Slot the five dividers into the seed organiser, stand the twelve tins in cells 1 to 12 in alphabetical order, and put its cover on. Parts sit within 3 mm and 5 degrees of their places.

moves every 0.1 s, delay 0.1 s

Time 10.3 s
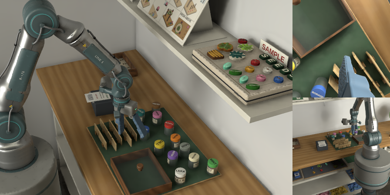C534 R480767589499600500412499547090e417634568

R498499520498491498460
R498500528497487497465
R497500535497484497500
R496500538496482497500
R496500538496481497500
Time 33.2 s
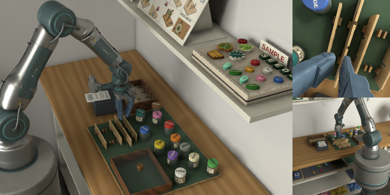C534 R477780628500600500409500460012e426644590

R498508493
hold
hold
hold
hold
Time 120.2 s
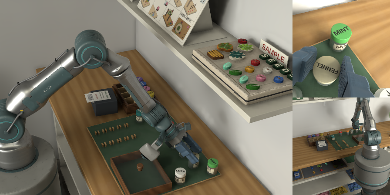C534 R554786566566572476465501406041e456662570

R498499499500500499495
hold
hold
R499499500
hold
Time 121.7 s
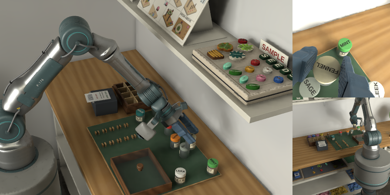C534 R549766576566571476465501406041e444650572

R475499549
R475499549
R474499549
R474499550
R475499550
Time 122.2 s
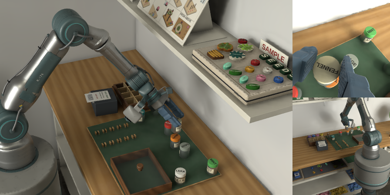C534 R536766603566571475464501407041e437649586

R475499550
R475499549
R475498549500499500500
R475498550
R475498550
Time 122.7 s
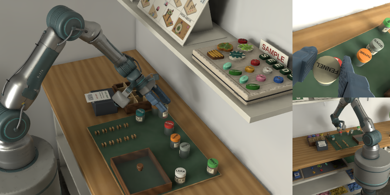C534 R523766629566571475465500406041e431651599

R474499549500500500500
R475499549
R475498549
R475498550
R474498550
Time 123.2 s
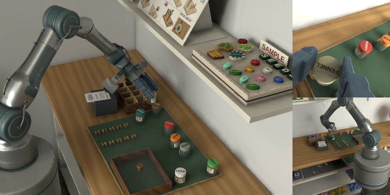C534 R510766655566571475464500407041e424656613

R475499549
R475499549
R475498549
R475498549500500500500
R476499549
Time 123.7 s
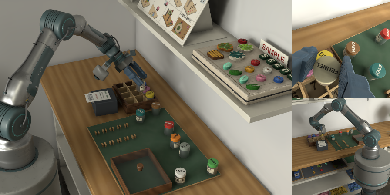C534 R497766682566571474464499407041e418665626

R476499548500499500500
R477499545
R480500539
R486502528
R492503516
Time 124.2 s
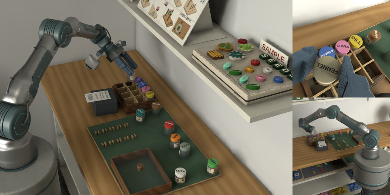C534 R485767705566571474465499406041e412680639

R496502506
hold
hold
hold
hold
R501498499
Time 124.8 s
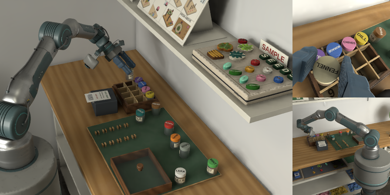C534 R484768708566571475465499406041e411684642

R502498498
hold
hold
hold
R500506498
R500513498
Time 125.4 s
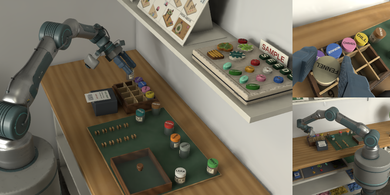C534 R485768708566571475465499406041e411684642

R500517498
R500517499
R500519499
R500521499
R500520499
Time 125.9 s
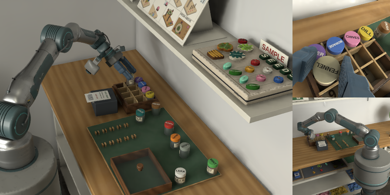C534 R485777708566571474465499406041e412689643

R499516499
R499509499
hold
R500500498
hold
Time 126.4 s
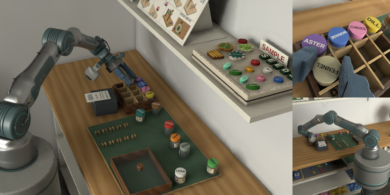C534 R484784708566571475465499406041e412693645

R500499498500501500510
R500499498499501500504
hold
hold
hold
hold
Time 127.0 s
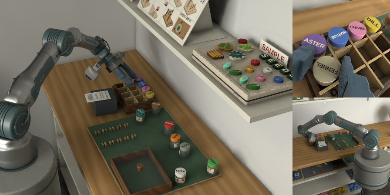C534 R484784708566570474465499406045e412693645

R501498498
R500494498
R500487497
R501476494500499500500
R503469488501498500500
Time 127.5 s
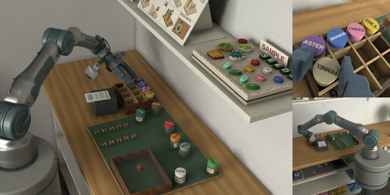C534 R485782708566570474465498406045e412692645

R507476474501494500500
R511488460500490500500
R514496451500488501500
R514498450500488501500
R513499450500488500500
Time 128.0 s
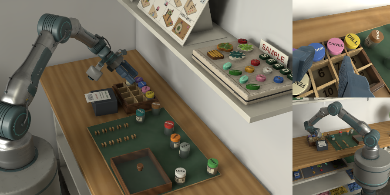C534 R489773693569571484478499403045e413670632

R513499450500488500500
R513499450500488500500
R513499449500488501500
R513499450500488501500
R513499451500489500500
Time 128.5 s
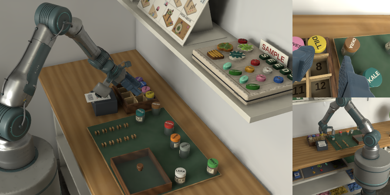C534 R497773667571571501501500400045e417654614

R511500456500489500500
R509500463500489500500
R506501473500493500500
R503502483
R500501493
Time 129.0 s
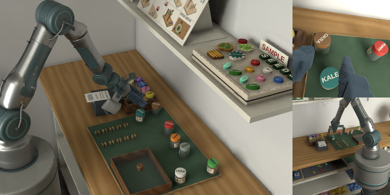C534 R502773646568571515520502402045e422646600

hold
R499498499
hold
hold
hold
